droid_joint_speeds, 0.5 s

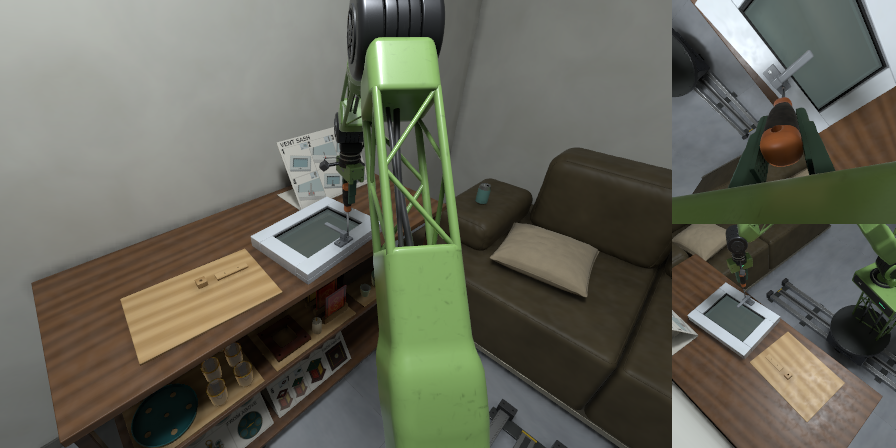R joints 19 37 92 0 50 -107, 852 -272 203, 0 0 -100, 100 -4 0, 31. Torso joints 598. Camera 21 157 738, 75 -35 -56, -42 -91 0

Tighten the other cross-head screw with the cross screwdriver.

[0.00, 0.01, 0.01, 0.00, -0.02, 0.23, 0.99, 0.000]
